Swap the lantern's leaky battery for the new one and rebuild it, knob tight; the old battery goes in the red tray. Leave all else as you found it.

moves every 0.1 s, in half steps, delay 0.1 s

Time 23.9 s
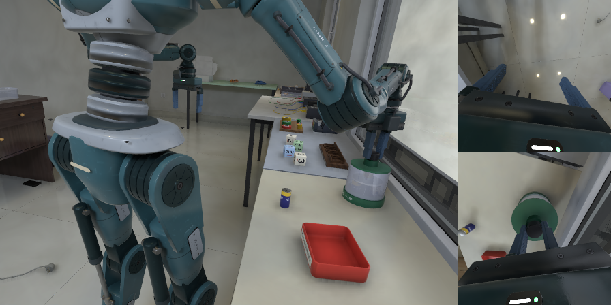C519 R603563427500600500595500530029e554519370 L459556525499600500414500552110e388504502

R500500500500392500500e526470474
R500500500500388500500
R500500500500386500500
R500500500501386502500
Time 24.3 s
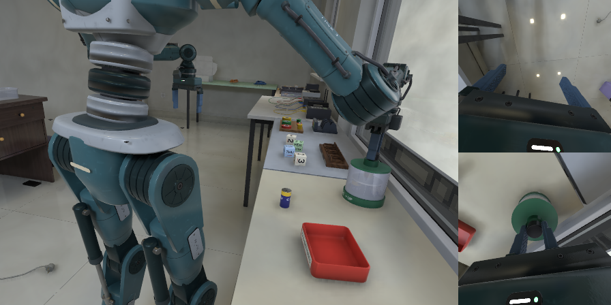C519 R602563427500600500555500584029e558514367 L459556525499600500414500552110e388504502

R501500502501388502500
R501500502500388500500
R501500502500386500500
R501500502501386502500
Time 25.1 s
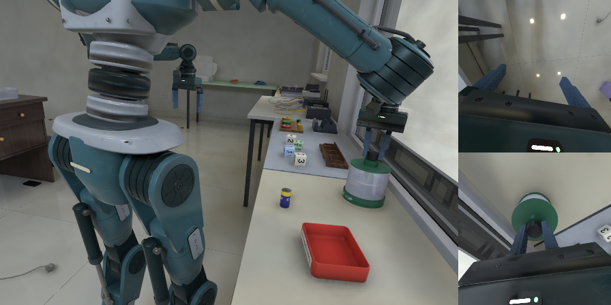C519 R602563427500600500411500546029e565504362 L459556525499600500414500552110e388504502

R501500502501388502500
R501500502501386502500
R499500502501386502500
R499500502501386502500
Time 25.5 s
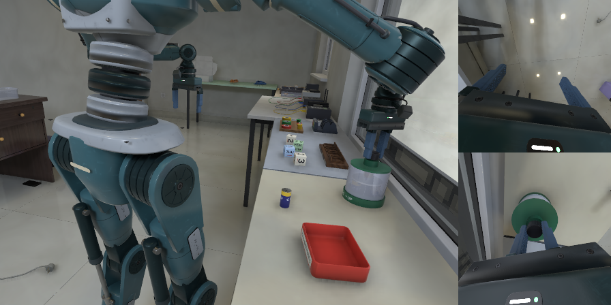C519 R603563427500600500411500455029e568499361 L459556525499600500414500552110e388504502

R499500502501386502500
R499500502501386502500
R499500502501386502500
R499500502501386502500
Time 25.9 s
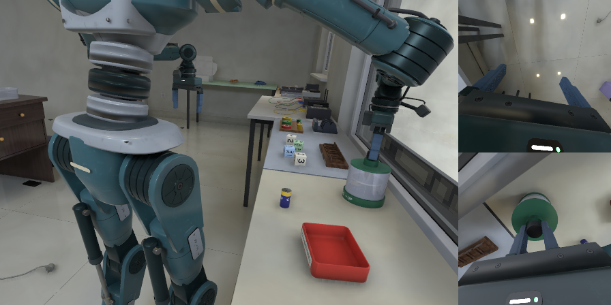C519 R603563427501600500464500407029e569497361 L459556525499600500414500552110e388504502

R499500502500386500500
R498500501500394500500
R498500501498434501500
R498500501498476501500
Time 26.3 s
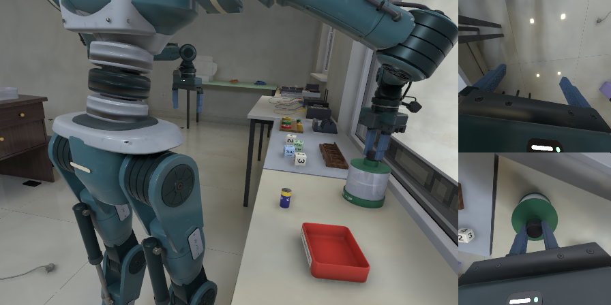C519 R603563427500600500543500410029e570495360 L459556525499600500414499552110e388504502

hold
hold
R500500500500500500510
hold
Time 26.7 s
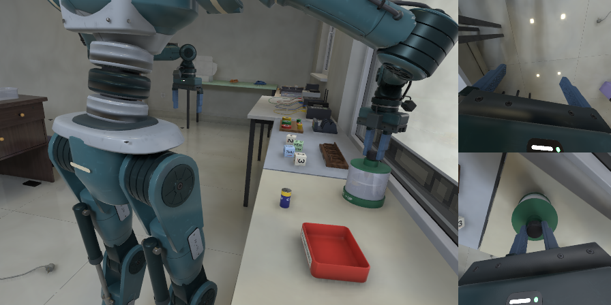C519 R603563427500600500553500415029e570495360 L459556525499600500414499552110e388504502

R500500500
hold
R500500500498508501500
R500500500498546501500
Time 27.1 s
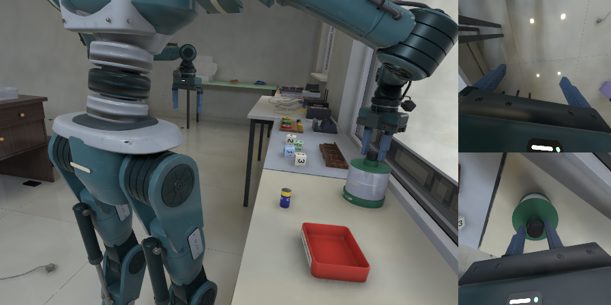C519 R602563428500600500553500415039e570495361 L459556525499600500414500552110e388504502

R500500500500588500500
R499500498500610500500
R499500498500614500500
R500500500500614500500
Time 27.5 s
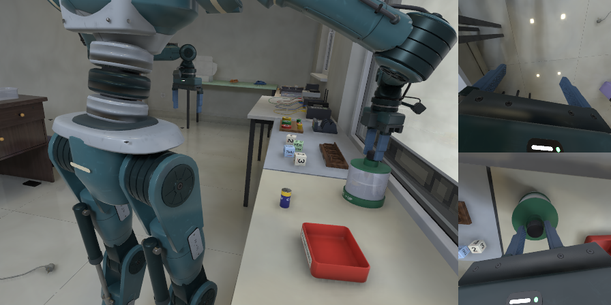C519 R602563427500600500502500400039e569496361 L459556525499600500414500552110e388504502

R501500502500614500500
R500500500500614500500
R499500498498614501500
R500500500500612500500
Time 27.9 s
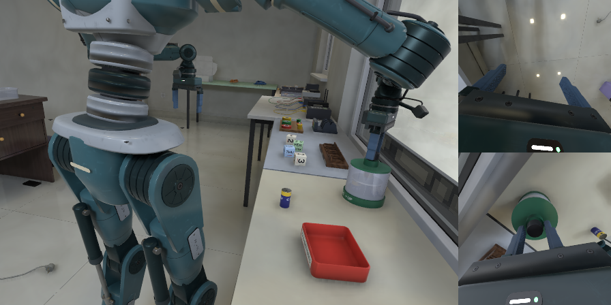C519 R602563427500600500427500432039e568499361 L459556525499600500414500552110e388504502

R500502500500612500500
R500500500498614501500
R500500500498614501500
R498500501499614498500
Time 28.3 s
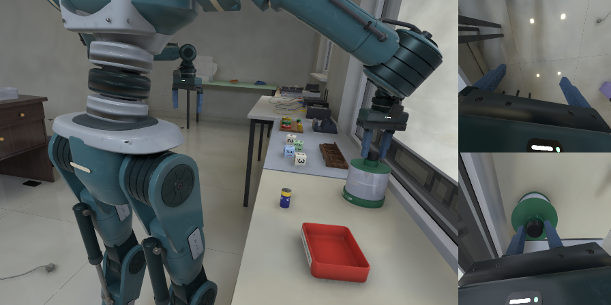C519 R603563427499600500402499519039e566503362 L459556525499600500414500552110e388504502

R500500500499614498500
R500500500500612500500
R500500500500612500500
R500500500500614500500
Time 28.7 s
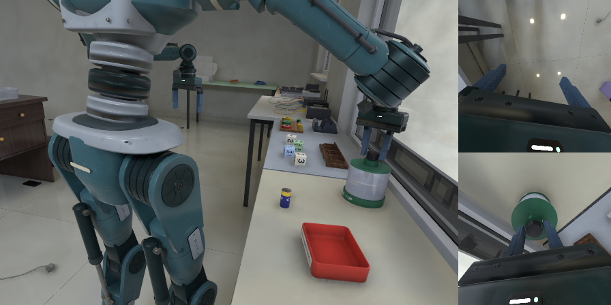C519 R602563427500600500440500580039e564507363 L459556525499600500414500552110e388504502

R500500500500614500500
R500500500500614500500
R500500500500614500500
R500500500500612500500
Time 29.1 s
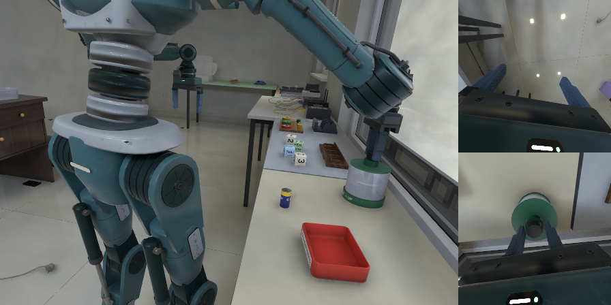C519 R602563427500600500519500598039e560512365 L459556525499600500414500552110e388504502

R500502500500612500500e484522517
R500500500498614501500
R500500500498606501500
R499500502499566498500
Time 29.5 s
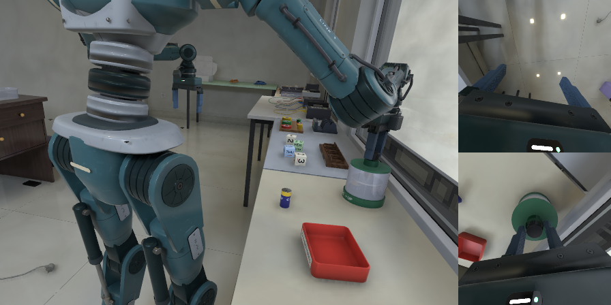C519 R602563427499600500590501543039e555518370 L459556525499600500414500552110e388504502

R500500500499524498500
hold
R500500500500500500461
hold
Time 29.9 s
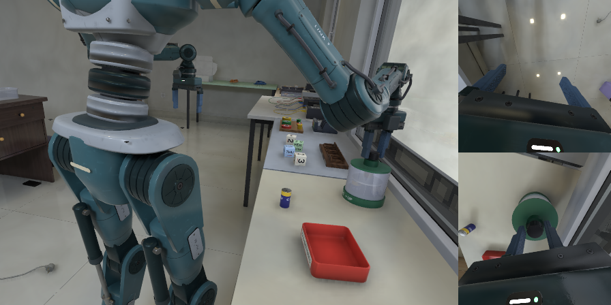C519 R602563427500600500597500524039e554519370 L459556525499600500414500552110e388504502

hold
hold
R498500501500492500500
R498500501500452500500
